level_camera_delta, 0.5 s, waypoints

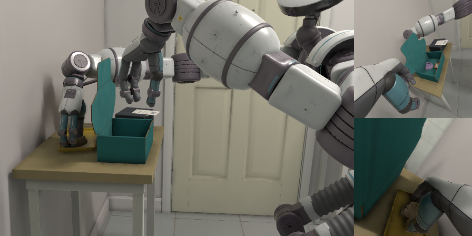R -318 406 1245, 3 100 -2, -8 -1 -100, 64, tips 22 17 153, 30 100 155, 6 102 155. L -79 203 968, 1 100 1, 72 0 -69, 40, tips 21 -28 153, 30 -88 154, 6 -88 154. Base. Camera 431, 1 25 97, 100 -3 0

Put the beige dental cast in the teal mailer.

R500500500500500500487t500506500i500492500m500491500 L500500500500500500501t500500500i500500500m500500500 B500500500
